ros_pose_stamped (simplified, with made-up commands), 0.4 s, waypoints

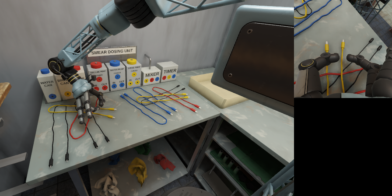R 694 165 859, -59 -33 -74, -61 78 14, 19, tips 0 -22 158, 30 125 157, 0 20 160, -30 125 157. Camera 119 391 1332, 59 -58 -56, -67 -74 7
pose: {position: {x: 0.6943, y: 0.1651, z: 0.8587}, orientation: {x: 0.326, y: -0.873, z: 0.055, w: 0.359}}
gripper: {position: 0.0187}
thumb: {thumb_x: 0.0000, thumb_y: -0.0221, thumb_z: 0.1579}
index: {index_x: 0.0303, index_y: 0.1246, index_z: 0.1567}
middle: {middle_x: 0.0000, middle_y: 0.0199, middle_z: 0.1601}
ring: {ring_x: -0.0303, ring_y: 0.1246, ring_z: 0.1572}

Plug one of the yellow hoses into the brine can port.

pose: {position: {x: 0.6893, y: 0.1629, z: 0.8544}, orientation: {x: 0.326, y: -0.875, z: 0.052, w: 0.354}}
gripper: {position: 0.0189}
thumb: {thumb_x: 0.0000, thumb_y: -0.0221, thumb_z: 0.1580}
index: {index_x: 0.0303, index_y: 0.1243, index_z: 0.1570}
middle: {middle_x: 0.0000, middle_y: 0.0207, middle_z: 0.1604}
ring: {ring_x: -0.0303, ring_y: 0.1243, ring_z: 0.1577}
